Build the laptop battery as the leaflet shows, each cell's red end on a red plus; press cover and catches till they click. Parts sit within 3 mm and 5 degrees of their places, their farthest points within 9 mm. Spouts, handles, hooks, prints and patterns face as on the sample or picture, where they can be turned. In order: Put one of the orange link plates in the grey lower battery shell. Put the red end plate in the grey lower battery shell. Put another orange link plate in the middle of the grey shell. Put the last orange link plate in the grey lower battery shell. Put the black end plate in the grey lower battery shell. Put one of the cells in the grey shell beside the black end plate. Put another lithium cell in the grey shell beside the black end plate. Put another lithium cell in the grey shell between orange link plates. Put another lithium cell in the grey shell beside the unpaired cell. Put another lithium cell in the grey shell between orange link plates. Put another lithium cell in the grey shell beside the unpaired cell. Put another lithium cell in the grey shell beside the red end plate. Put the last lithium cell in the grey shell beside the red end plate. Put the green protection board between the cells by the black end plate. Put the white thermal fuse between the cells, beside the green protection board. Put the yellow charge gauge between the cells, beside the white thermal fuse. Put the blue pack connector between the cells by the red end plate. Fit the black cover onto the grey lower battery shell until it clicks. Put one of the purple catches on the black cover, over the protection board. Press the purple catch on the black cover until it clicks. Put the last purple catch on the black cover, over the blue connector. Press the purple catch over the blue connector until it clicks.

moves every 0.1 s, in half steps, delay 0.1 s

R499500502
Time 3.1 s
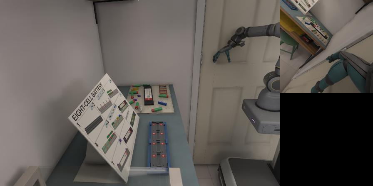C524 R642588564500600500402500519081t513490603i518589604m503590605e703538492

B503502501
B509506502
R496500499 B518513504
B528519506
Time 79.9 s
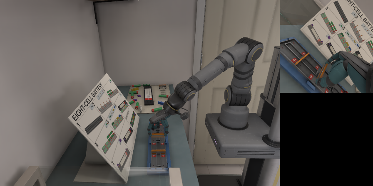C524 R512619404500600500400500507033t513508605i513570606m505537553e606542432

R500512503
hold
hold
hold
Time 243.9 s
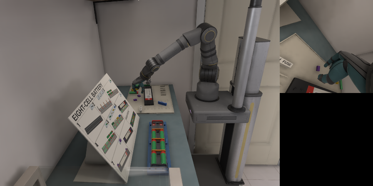C524 R492612505510597523408500539016t513520604i513560606m505537563e582530489

R486500545500548500500
R486500545500548500500
R486500545500548500500
R486500545499548502500
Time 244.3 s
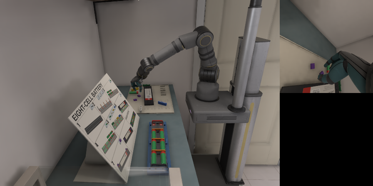C524 R490612512516597520422500562016t513520604i513560606m505537563e576534485

R486500545499550502500
R488500546500548500500
R489500544500548500500
R489500544500548500500
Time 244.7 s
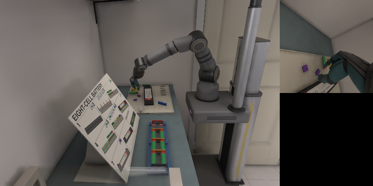C524 R488612519520597514442500582016t513520604i513560606m505537563e569539482

R487500543500548500500
R488500546500548500500
R487500548500548500500
R487502550502548501500
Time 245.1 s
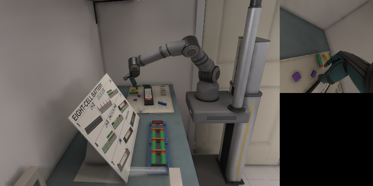C524 R486612526523597508467500594016t513520604i513560606m505537563e560544482

R484504558502548501500
R483508565500546500500
R484518568500538500500
R484528564500528500500
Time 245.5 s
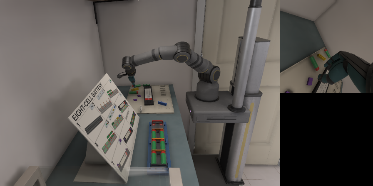C524 R484613534524597502494500600016t513520604i513560606m505537563e551552487

R489536544500516500500
R493538525
R499532512
R499524504
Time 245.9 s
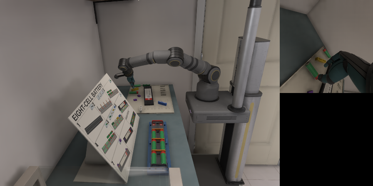C524 R482618542525597498507500600016t513520604i513560606m505537563e544559492

R500516503
R500510500
R500506500
hold
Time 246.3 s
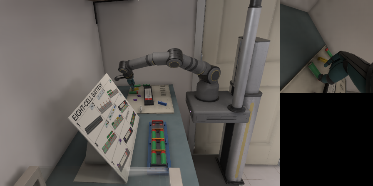C524 R482621543525597499507500600016t513520604i513560606m505537563e544560492

hold
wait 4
R500506500
R500514500
R500522500
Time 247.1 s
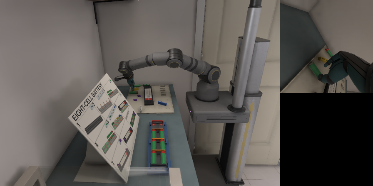C524 R482622543524597499507500600016t513520604i513560606m505537563e544560492

R500526500
R500528500
R500526500
R500520503
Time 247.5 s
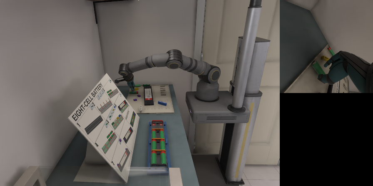C524 R481626542524597499507500600016t513520604i513560606m505537563e543561492

R500514503
hold
hold
hold
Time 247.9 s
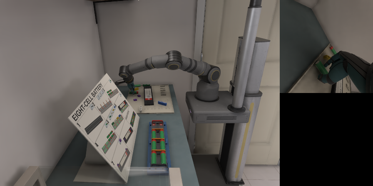C524 R481629543524597499507500600016t513520604i513560606m505537563e542563491

hold
R500488500
R500476500
R500466500
R500464503
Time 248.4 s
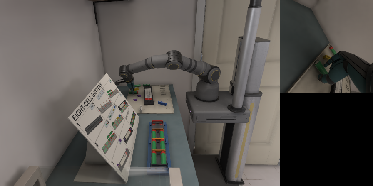C524 R481628542525597499507500600016t513520604i513560606m505537563e543562491

R500468503
R502476501
R500484500
hold
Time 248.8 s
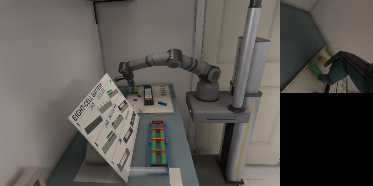C524 R482623543524597499507500600016t513520604i513560606m505537563e544560492

hold
hold
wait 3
R500486503
R500472503
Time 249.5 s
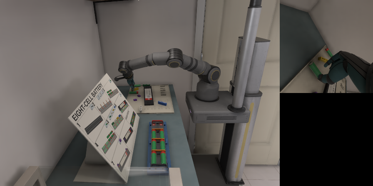C524 R481622542524597499507500600016t513520604i513560606m505537563e544560492

R500470503499500502500
R502480501
R502500501
R502516501
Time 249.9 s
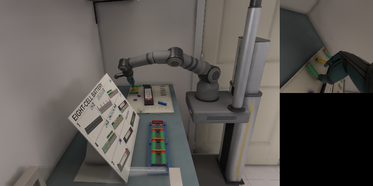C524 R481618543524597498507500600016t513520604i513560606m505537563e545558492

R500522500
R500520500
R500514500
R500510503
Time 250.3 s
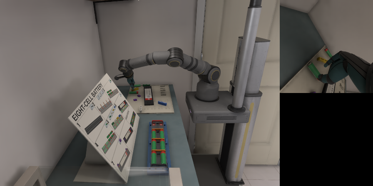C524 R482620542524597498507500600016t513520604i513560606m505537563e544559492

R500506503
R500504503
hold
hold
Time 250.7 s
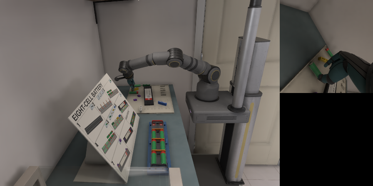C524 R482622543524597498507500600016t513520604i513560606m505537563e544559492

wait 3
R500506500
R500514500
R500522500
R500526500
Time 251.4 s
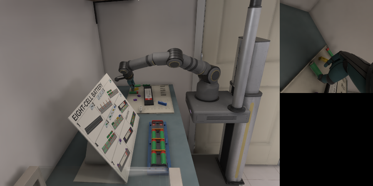C524 R482623543524597498507500600016t513520604i513560606m505537563e544560492

R502526501
R502526501
R500520500
R500514500
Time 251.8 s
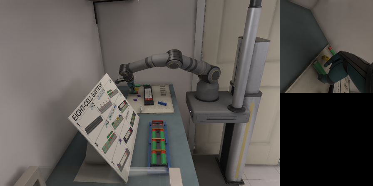C524 R482627542524597498507500600016t513520604i513560606m505537563e543561492

hold
hold
hold
R499500502
